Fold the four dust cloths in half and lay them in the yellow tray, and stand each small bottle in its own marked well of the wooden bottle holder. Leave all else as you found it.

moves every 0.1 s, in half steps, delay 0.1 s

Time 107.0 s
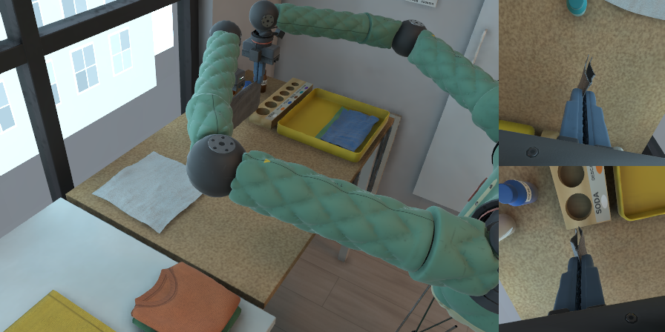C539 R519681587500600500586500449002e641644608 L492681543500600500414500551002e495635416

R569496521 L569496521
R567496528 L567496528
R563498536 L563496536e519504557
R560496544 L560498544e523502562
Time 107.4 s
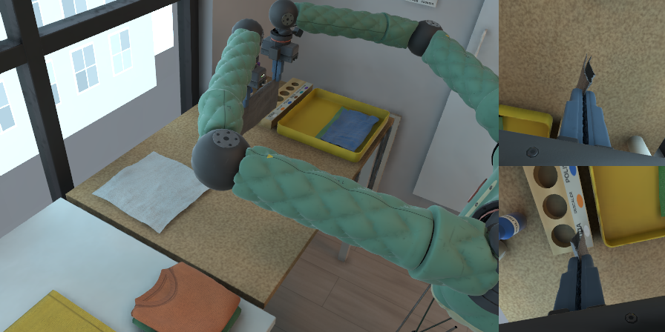C539 R534681593500600500585500448002e656645612 L507681549500600501414500552002e496635421

R555496548 L555498548500500500500e526502566
R554498549 L555498548
R555498551 L554496549
R555496551 L555496551
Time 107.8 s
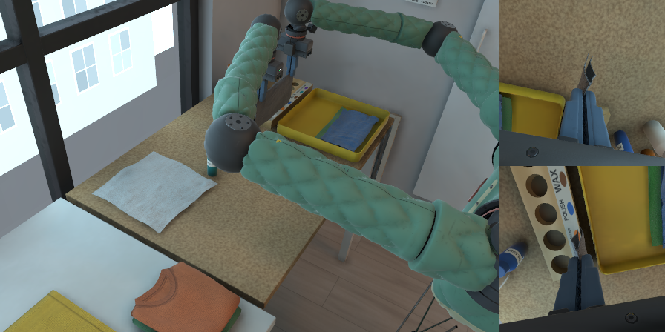C539 R546681604500600500585500448002e669646614 L519681560500600500415500552002e501634433

R555496551e542504504 L555498551
R555496551e544502503 L554498549
R555494551e538506502 L554496549
R552496547e540508501 L552496547
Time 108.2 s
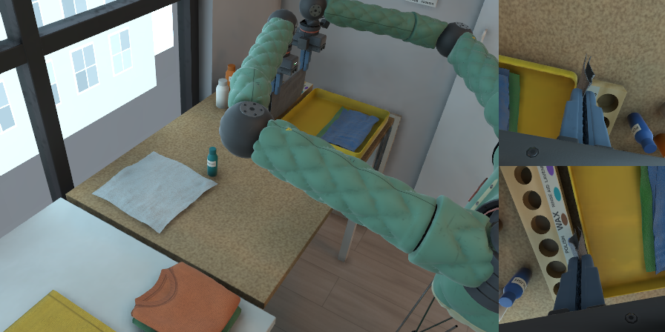C539 R559681616500600500585500448002e682647616 L532681572500600500415500552002e508634445

R551496546 L551496546
R546498543 L546498543e543504561
R537496535 L537496535
R529496525 L530496524
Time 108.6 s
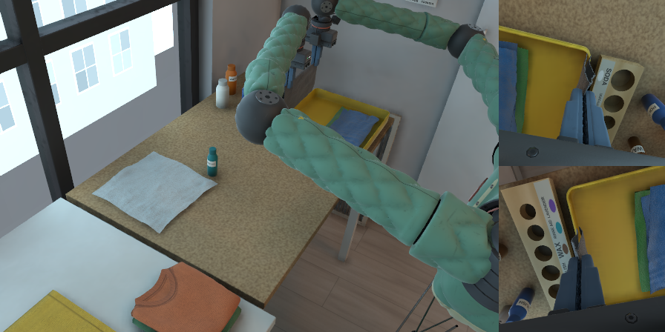C539 R569681627500600500585499448002e692647616 L542681583500600500415500552002e516633457

R520496515 L520498515
R512496508 L511498507
hold
hold
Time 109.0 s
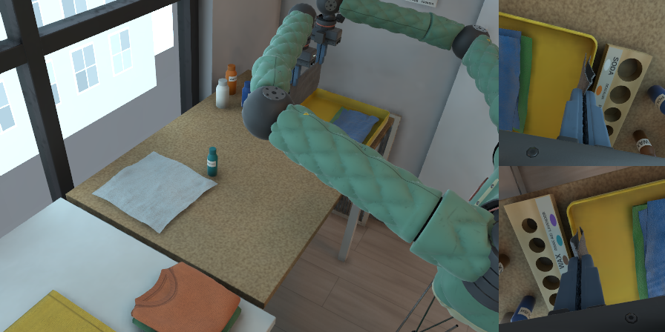C539 R573681630500600500585499448002e696648615 L546681586500600500415500552002e519633461

hold
hold
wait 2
R500498497 L500498497
R500500497 L500502497
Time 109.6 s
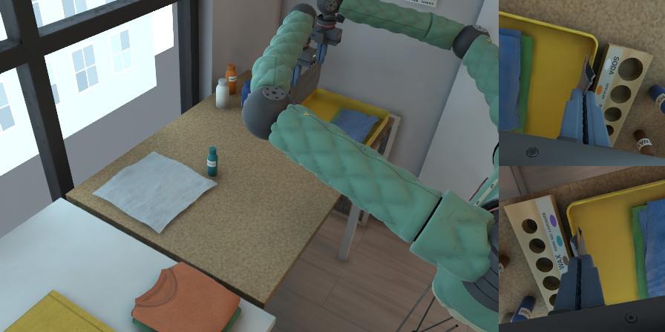C539 R573681630500600500585499448002e696648615 L546681586500600500415500552002e519633461

R500506497 L500508497
R502512499 L500512497
R502518499 L500518497
R500522497 L500522497
